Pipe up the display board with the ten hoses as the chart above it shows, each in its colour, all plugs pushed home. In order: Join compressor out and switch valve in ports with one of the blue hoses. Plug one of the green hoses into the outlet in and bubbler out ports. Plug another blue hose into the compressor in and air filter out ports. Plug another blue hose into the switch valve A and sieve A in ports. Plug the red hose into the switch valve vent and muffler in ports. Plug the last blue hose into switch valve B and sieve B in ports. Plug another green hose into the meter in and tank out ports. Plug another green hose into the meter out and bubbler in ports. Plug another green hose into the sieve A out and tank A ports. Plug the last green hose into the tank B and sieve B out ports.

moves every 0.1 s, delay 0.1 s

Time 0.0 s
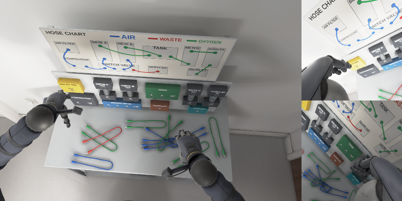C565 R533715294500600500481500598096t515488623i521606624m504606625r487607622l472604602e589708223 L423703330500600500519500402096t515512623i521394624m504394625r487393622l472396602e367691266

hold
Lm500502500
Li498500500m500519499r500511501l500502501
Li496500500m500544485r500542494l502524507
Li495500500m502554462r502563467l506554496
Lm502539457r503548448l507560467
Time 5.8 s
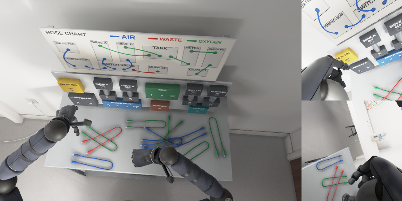C565 R491771299486591539406500466012t515528625i515566625m506544574r490540566l479539560e579761254 L423732330500600500519500402072t515512623i515394624m506456575r490460567l478461560e367720266

R500500500500500500500
R500500500
L494502498499500499500
L463512488494500491500
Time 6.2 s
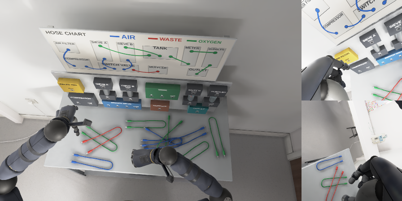C565 R491771299485591540407500464014t515526625i515567626m506544574r490540566l479539560e578762254 L423732330500600500518499402072t515512623i515394624m506456575r490460567l478461560e367721266

L430523477488500483500
L418528466486500478500
L425526457487500477500
L441521451489500477500
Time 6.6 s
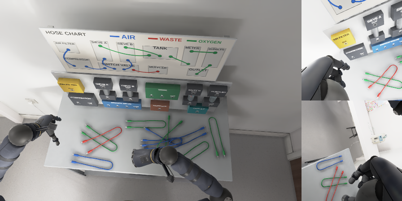C565 R491771299485591539406500465014t515526625i515567626m506544574r490540566l479539560e578762254 L398742319525596485516480403072t515512623i515394624m506456575r490460567l478461560e345732257

L456516448490500477500
L468511447491499476500
L475507447492498475500
L480501448493496475500
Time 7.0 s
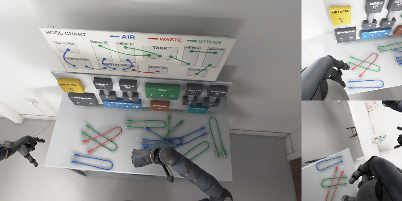C565 R491771299485591539406500465014t515526625i515567626m506544574r490540566l479539560e578762254 L380747294560576473506462408072t515512623i515394624m506456575r490460567l478461560e320750226

L486495449494495474500
L493489453495495473500
L499483457496494473500
L502478463496493473500
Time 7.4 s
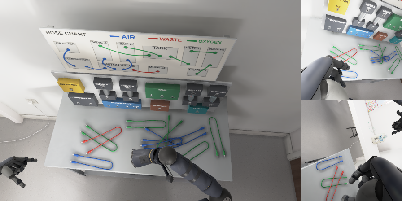C565 R491771299485591539406500465014t515526625i515567626m506544574r490540566l479539560e578762254 L377742273586545475498456410072t515512623i515394624m506456575r490460567l478461560e314751196

L503474468495492472500
L501471474495490471500
L499468479495489471500
L497466484494488470500e515484456
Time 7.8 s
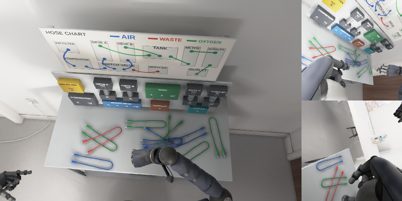C565 R491771299485591539406500465014t515526625i515567626m506544574r490540566l479539560e578762254 L379731263598510485492452413072t515512623i515394624m506456575r490460567l478461560e316741175

L495465489494488470500e514492465
L491466495493488470500e513495469
L487467499492488469500e512497475
L483469502491488468500e511499479
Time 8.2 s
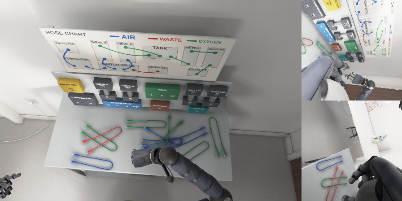C565 R491771299485591539406500465014t515526625i515567626m506544574r490540566l479539560e578762254 L375712260592461507484449416072t515512623i515394624m506456575r490460567l478461560e324736157

L479472505490487468500
L475477509489487468500
L472481512488488467500
L468488515486489466500
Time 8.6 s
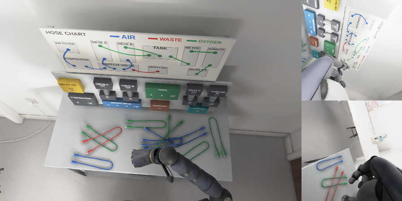C565 R491771299485591540406500465014t515526625i515567626m506544574r490540566l479539560e578762254 L363700264560426531474446420072t515512623i515394624m506456575r490460567l478461560e327737150

L467495517484490466500
L466503519483491465500
L467510520482491465500
L470519522480492465500
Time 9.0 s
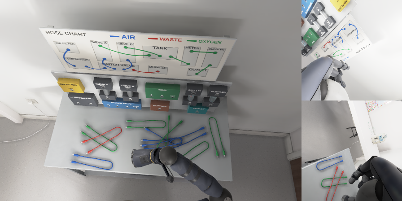C565 R491771299485591540406500465014t515526625i515567626m506544574r490540566l479539560e578762254 L349700272518417553458445428072t515512623i515394624m506456575r490460567l478461560e327739149

L475526523478494465500
L481534523477496464500
L487539522476496466500
L495536517479498473500
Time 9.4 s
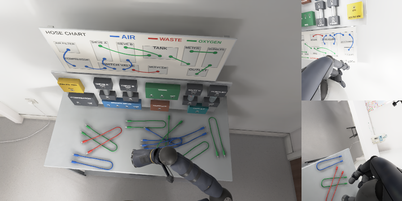C565 R491771299485591540406500465014t515526625i515567626m506544574r490540566l479539560e578762254 L336716284470447579433452443072t515512623i515394624m506456575r490460567l478461560e324744155

L501530512483499479500e494502511
Re502497498 L504526509485500482500e495502512
L505525509485500483500
L508526508484500484500
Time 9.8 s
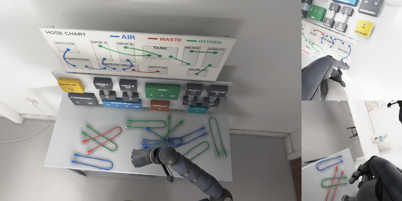C565 R491771299485591540406500465014t515526625i515567626m506544574r490540566l479539560e579761254 L337729289459478588421462453072t515512623i515394624m506456575r490460567l478461560e321744160

L511527506484501484500
L514528505484502484500
L515527505484502484500
L519526503482502485500
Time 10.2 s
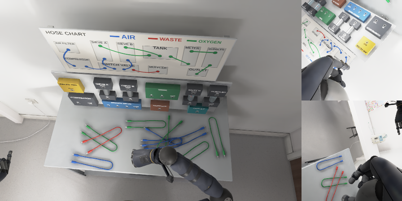C565 R491771299485591539406500465014t515526625i515567626m506544574r490540566l479539560e579761254 L342742292459509591412472463072t515512623i515394624m506456575r490460567l478461560e319744166

L522526500481503486500
L523526499482503487500
L522524499482503487500
L520518498485503490500
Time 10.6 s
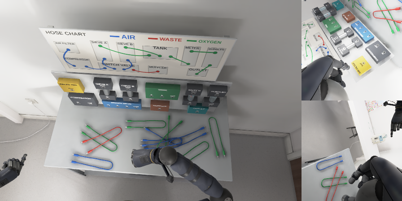C565 R491771299485591540406500465014t515526625i515567626m506544574r490540566l479539560e579761254 L351753292466537586406480472072t515512623i515394624m506456575r490460567l478461560e317744172

L517512496488503493500
L515510495489503494500
L513509495490503495500
L509505497
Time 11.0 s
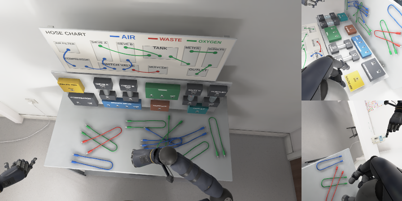C565 R491771299485591540406500465014t515526625i515567626m506544574r490540566l479539560e579761254 L359760289476558578403487480072t515512623i515394624m506456575r490460567l478461560e315745179

L503501499498500499500
hold
hold
L512508496492503495500
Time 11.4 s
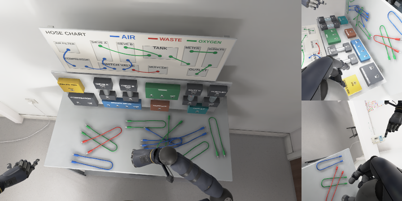C565 R491771299485591539406500465014t515526625i515567626m506544574r490540566l479539560e579761254 L360761289477559577403488480072t515512623i515394624m506456575r490460567l478461560e315745180

L525516491483505491500
L534519486476507490500
L537517482473508491500
L532512481477508494500
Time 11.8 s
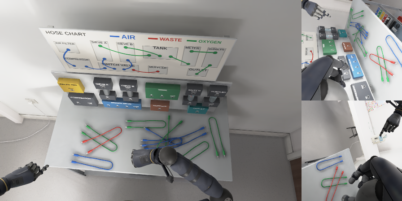C565 R491771299485591540406500465014t515526625i515567626m506544574r490540566l479539560e579761254 L374769282493583556400497492072t515512623i515394624m506456575r490460567l478461560e314747192

L523506485484506496500
L511502491491504498500
L503500496
L500500499
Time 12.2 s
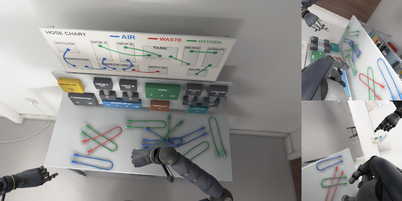C565 R491771299485591540406500465014t515526625i515567626m506544574r490540566l479539560e579761254 L380771278499591542400500499072t515512623i515394624m506456575r490460567l478461560e314748198

hold
hold
hold
B500500498
B500500492
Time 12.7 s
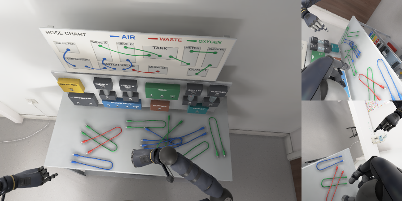C565 R491771299485591539406500465014t515526625i515567626m506544574r490540566l479539560e579761254 L380771278499591542400500499072t515512623i515394624m506456575r490460567l478461560e314748198

B500500482
B500500472
R502500500 L502500501 B500500463
B500500455
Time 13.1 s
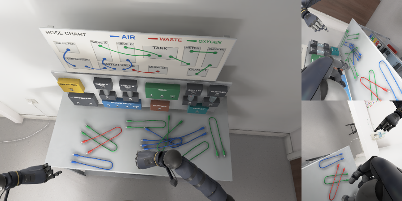C565 R497771296488591540404500470014t515526625i515567626m506544574r490540566l479539560e582761248 L386771282502591542400500505072t515512623i515394624m506456575r490460567l478461560e315748205

B500500448
B500500441
B500500435
R501500499 B500500429
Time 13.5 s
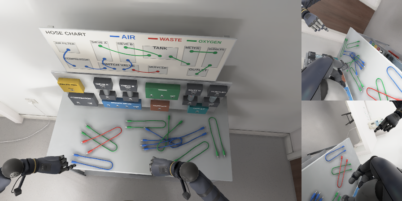C565 R515771288495591542401500486014t515526625i515567626m506544574r490540566l479539560e590761228 L402771292509591541402500521072t515512623i515394624m506456575r490460567l478461560e319748226

B500500425
L502499500 B500500422
B500500419
B500500418
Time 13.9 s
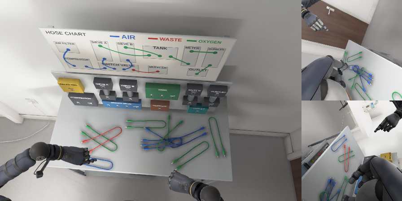C565 R539771269505591542401500512014t515526625i515567626m506544574r490540566l479539560e596761188 L432771302519591538411500546072t515512623i515394624m506456575r490460567l478461560e336749263

B500500418
L499500499 B500500419
B500500420
B500500424
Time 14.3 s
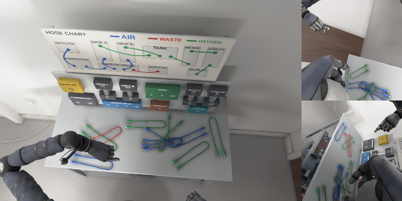C565 R555771249514591540406500533014t515526625i515567626m506544574r490540566l479539560e593761162 L457771305527591533423500564072t515512623i515394624m506456575r490460567l478461560e352748284

B500500428
B500500434
B500500439
B500500446
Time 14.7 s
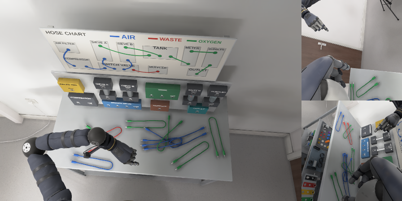C565 R566771225523591535416500554014t515526625i515567626m506544574r490540566l479539560e582760127 L484771301534591526440500580072t515512623i515394624m506456575r490460567l478461560e380748307

B500500454
B500500463
R499500501 L499500501 B500500471
B500500480
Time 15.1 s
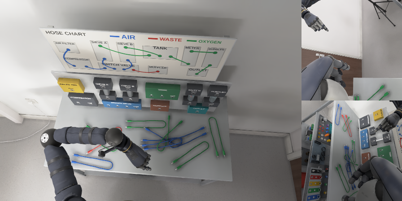C565 R570771211527591532423500564014t515526625i515567626m506544574r490540566l479539560e574761112 L497771297536591522449500586072t515512623i515394624m506456575r490460567l478461560e395748315

B500500490
R500499502 L498500501 B501500500
B505500511
R500500501 B510500523
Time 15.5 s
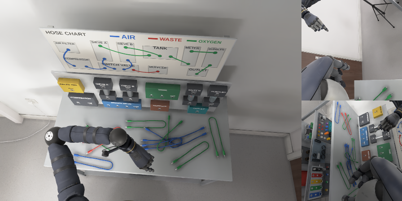C565 R570771211527591532423500564014t515526625i515567626m506544574r490540566l479539560e575761113 L498771297537591522450500587072t515512623i515394624m506456575r490460567l478461560e396748316

B516500535
R501501503 L501501502 B521501545
B525501555
B528502562
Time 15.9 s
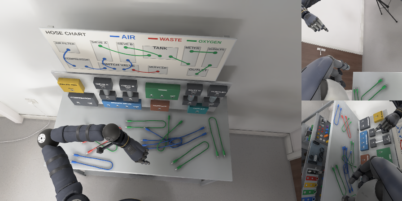C565 R573771228524591535417500556014t515526625i515567626m506544574r490540566l479539560e585761127 L491771306534591525441500581072t515512623i515394624m506456575r490460567l478461560e389748314

L499500501 B531502569
R499500501 L498500501500499500500 B534502574
B535503576
B536503579
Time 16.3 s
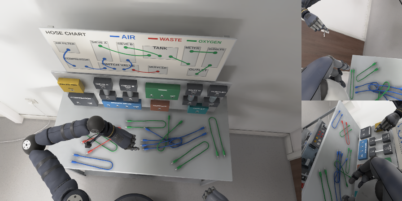C565 R570771267514591540406500534014t515526625i515567626m506544574r490540566l479539560e608761175 L472771322527591533423500564072t515512623i515394624m506456575r490460567l478461560e370748305

B536503577
B535502573
B532502570
B530502565
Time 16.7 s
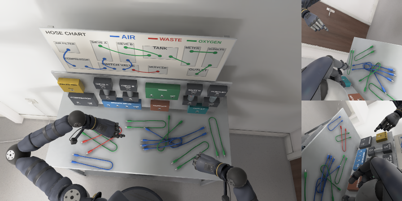C565 R560771302505591542401500512014t515526625i515567626m506544574r490540566l479539560e617761221 L452771334519591538411500545072t515512623i515394624m506456575r490460567l478461560e356748294

B527502558
B522501548
R500499499 B517501538
L501499498 B513501527
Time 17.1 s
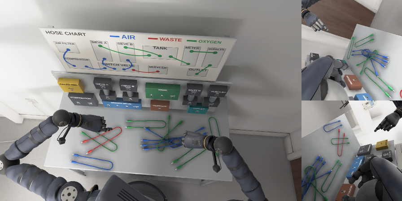C565 R548771323499591542400500497014t515526625i515567626m506544574r490540566l479539560e617761252 L437771339513591540405500531072t515512623i515394624m506456575r490460567l478461560e348748284

R501499497 B508501516
R502500497 L502499499500501500500
hold
hold
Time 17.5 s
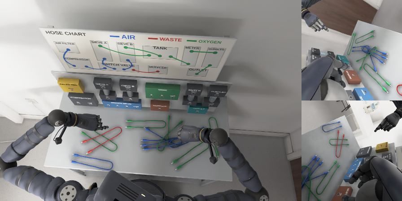C565 R547771326498591542400500494014t515526625i515567626m506544574r490540566l479539560e617761257 L435771339512591540404500529072t515512623i515394624m506456575r490460567l478461560e348748283

hold
R499500501
hold
hold
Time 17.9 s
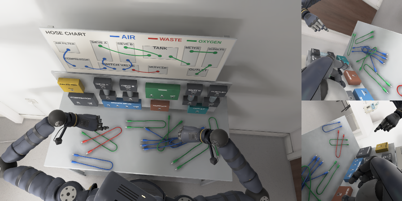C565 R546771326498591542400500494014t515526625i515567626m506544574r490540566l479539560e617761257 L435771339512591540404500529072t515512623i515394624m506456575r490460567l478461560e348748283

hold
Lt500498501i500502501 B500500500
Lt500490502i500510502
Lt500488501i500512501
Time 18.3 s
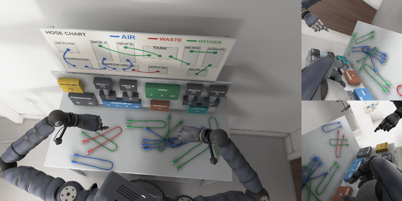C565 R546771326498591542400500494014t515526625i515567626m506544574r490540566l479539560e617761257 L435771339512591541404500529070t515511623i515396624m506456575r490460567l478461560e348748283

Lt500487501i500510500
Lt500492500i500506499
Li500509499
Lt500497498i500511500
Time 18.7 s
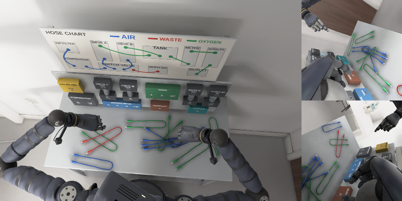C565 R546771326498591542400500494014t515526625i515567626m506544574r490540566l479539560e617761257 L435771339512591541404500529047t515496625i515412626m506456575r490460567l478461560e348748283

Lt500491500i500511500
Lt500489500i500512500
Lt500489500i500512500
Lt500491500i500505500
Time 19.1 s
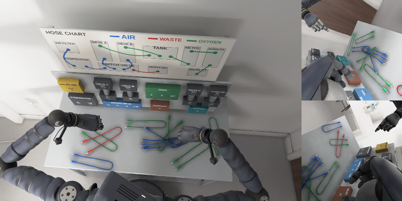C565 R546771326498591542400500494014t515526625i515567626m506544574r490540566l479539560e617761257 L435771339512591541404500529028t515485625i515428626m506456575r490460567l478461560e348748283

Lt500491500i500505500
Lt500500499
Lt501488497i502517496m500500498r500500498l501500499
Lt500496500i500501500m500500499r500500499l501500500
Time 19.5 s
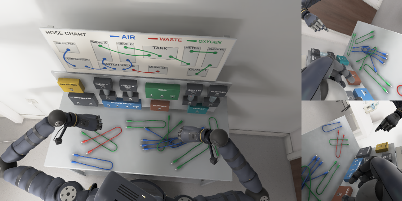C565 R546771326498591542400500494014t515526625i515567626m506544574r490540566l479539560e617761257 L435771339512591541404500529016t515477624i516437625m506456574r490460566l479461559e348748283

hold
Lt500498500i499500500
Lt500499500i499497500m500500501r500500501
hold
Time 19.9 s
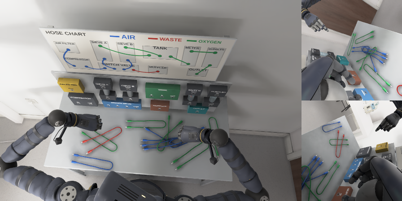C565 R546771326498591542400500494014t515526625i515567626m506544574r490540566l479539560e617761257 L435771339512591541404500529011t516473624i516437625m506456574r490460566l479461559e348748283

Lt499501501
hold
hold
hold
R503506502501503500500
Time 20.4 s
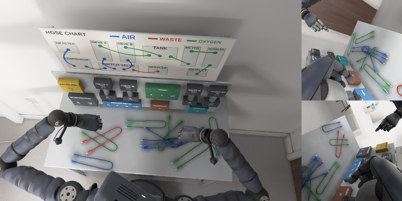C565 R546771326498591542400500494014t515526625i515567626m506544574r490540566l479539560e617761257 L435771339512591541404500529014t515474625i515433625m506456574r490460566l479461560e348748283

R506513505503506500500
R512524509504510500500
R516533514506514500500
R520543518508518499500
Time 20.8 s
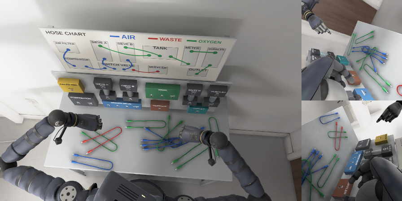C565 R551781331504588547400500509014t515526625i515567626m506544574r490540566l479539560e618758248 L435771339512591541404500529014t515474625i515433625m506456574r490460566l479461560e348748283

R522549521510521498500
R524551522510522497500
R523551522510522497500
R522550522509521496500
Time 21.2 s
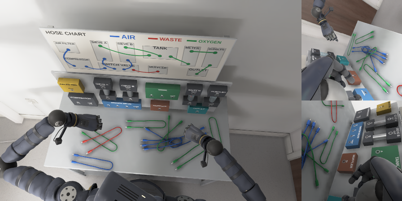C565 R561799339521582553407501536014t515526625i515567626m506544574r490540566l479539560e619756242 L435771339512591541404500529014t515474625i515433625m506456574r490460566l479461560e348748283

R522550522509521495500
R523550523509522494500
R522551524509522494500
R523552525508523493500
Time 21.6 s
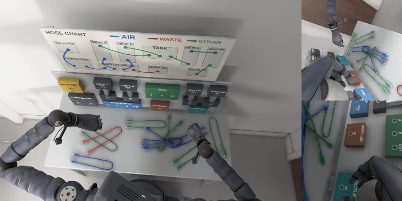C565 R572823350546571553425500566014t515526625i515567626m506544574r490540566l479539560e614777245 L435771339512591541404500529014t515474625i515433625m506456574r490460566l479461560e347748283

R523552525507523493500
R521546522506521493500
R517540519505518493500
R512530514504513494500
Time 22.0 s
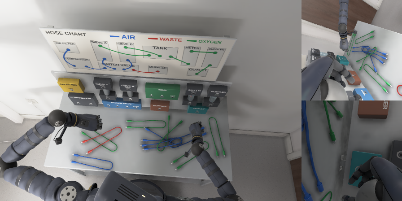C565 R581841358565563542445500584014t515526625i515567626m506544574r490540566l479539560e603796248 L435771339512591541404500529014t515474625i515433625m506456574r490460566l479461560e348748283

R508519509502508496500
R505509505501505498500
hold
hold
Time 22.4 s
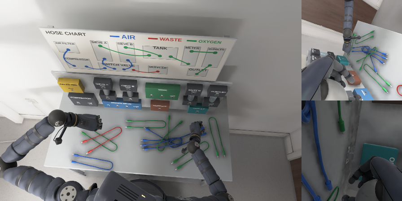C565 R585848361572559536455500589014t515526625i515567626m506544574r490540566l479539560e595806251 L435771339512591541404500529014t515474625i515433625m506456574r490460566l479461560e348748283

hold
R501504502
R502509504
R504514506
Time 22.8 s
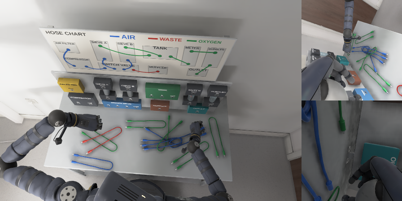C565 R585850362572559536455500589014t515526625i515567626m506544574r490540566l479539560e593807252 L435771339512591541404500529014t515474625i515433625m506456574r490460566l479461560e348748283

R505518506
R503518504
R501515502
R500510502
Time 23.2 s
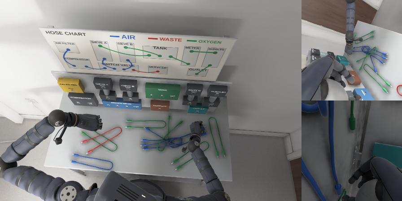C565 R587857364572559536455500589014t515526625i515567626m506544574r490540566l479539560e590809253 L435771339512591541404500529014t515474625i515433625m506456574r490460566l479461560e348748283

R499507503
R497504505
R496503506
R498503504
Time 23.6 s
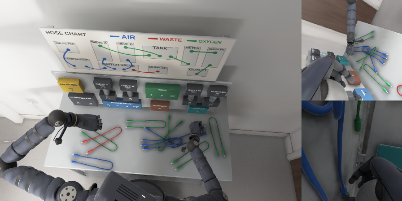C565 R586859366572559536455500589014t515526625i515567626m506544574r490540566l479539560e589810254 L435771339512591541404500529014t515474625i515433625m506456574r490460566l479461560e348748283

R500504501t501500499
R501504498
R502503497
hold
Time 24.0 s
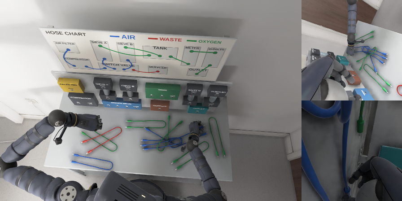C565 R586861366572559536455500589014t515527624i515567626m506544574r490540566l479539560e588811254 L435771339512591541404500529014t515474625i515433625m506456574r490460566l479461560e348748283

hold
hold
R500502497500498500500t500504501i500495500
R501503496500497501500
Rt500504500i500494500
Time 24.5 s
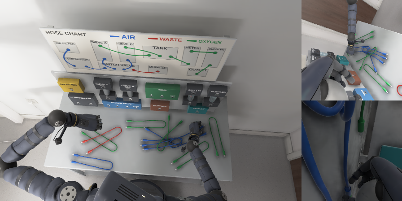C565 R586861365572559538453500588012t514528624i515566626m506544574r490540566l479539560e589810253 L434771339512591541404500529014t515474625i515433625m506456574r490460566l479461560e348748283

R501502498t501506500i501493500
R500502499500500500500i501492500
Rt500505500i501491499
Rt500506500i501490499
